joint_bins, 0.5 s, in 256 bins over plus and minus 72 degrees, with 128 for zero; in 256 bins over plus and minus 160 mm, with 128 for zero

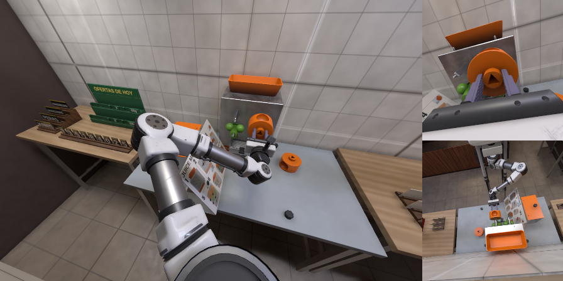R joints -49 107 113 133 10 -83 61, 801 -71 328, 100 -2 5, -2 -100 -2, 40. Torso joints 677. Base. Camera 252 21 718, 74 19 -65, 24 -97 0

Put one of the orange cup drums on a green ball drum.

129 128 128 124 128 131 128 65 128 128 128 128
